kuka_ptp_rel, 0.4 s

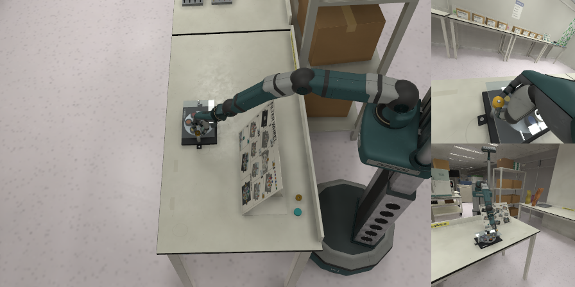R joints -5 82 54 0 36, 818 104 985, 17 38 -91, 92 -39 2, 11, tips 10 29 123, 15 66 125, 6 45 63. Torso joints 899. Base. Camera 341 1030 2565, 21 -48 -85, -95 -31 -6

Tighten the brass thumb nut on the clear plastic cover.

PTP_REL {A1 -0.96, A2 1.58, A3 -6.34, A4 7.35, A5 -24.33}
GRIP(17.6)
SET_thumb({thumb_x 0.3, thumb_y -2.8, thumb_z 0.7})
SET_index({index_x -0.1, index_y 1.8, index_z 0.1})
SET_base({forward 0.0, left 0.0, turn_left 0.05})
